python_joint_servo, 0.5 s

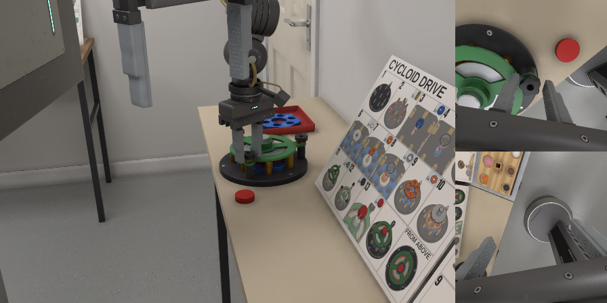R joints 145 28 -122 130 -58 35 -131, 395 -203 378, 0 0 -100, -66 -76 0, 110. L joints 92 51 -120 123 -65 -13 -66, 394 336 70, 0 0 -100, -71 -71 1, 36. Torso joints 795. Base. Camera 491 -701 511, -12 91 -38, 99 11 -5
right.servo_j([2.534, 0.491, -2.131, 2.262, -1.004, 0.612, -2.292])
right.gripper.move(0.110)
left.servo_j([1.614, 0.893, -2.093, 2.155, -1.137, -0.233, -1.156])
left.gripper.move(0.036)
torso.move(0.795)
base.move(0.000, 0.000, 0.000)

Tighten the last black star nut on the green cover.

right.servo_j([2.531, 0.491, -2.132, 2.263, -1.003, 0.609, -2.291])
left.servo_j([1.588, 0.895, -2.056, 2.151, -1.163, -0.243, -0.025])
